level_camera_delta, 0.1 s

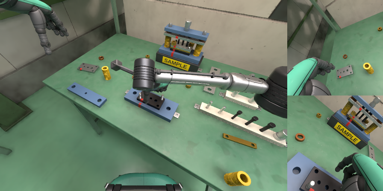R 33 389 315, -3 100 2, 49 0 87, 47, tips 14 3 124, 14 88 125, 6 43 68, -10 41 58, -22 41 54. L -282 197 380, 0 100 -1, 0 -1 -100, 96, tips 15 12 123, 21 -106 124, 4 -106 125, -13 -107 122, -28 -104 102. Base. Head 0 44. Camera 459, 0 79 62, 100 0 0

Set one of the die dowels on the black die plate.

R500484500500500500501t501500500i501501500m500500504r500500502l501498504 L500500500 B500500500
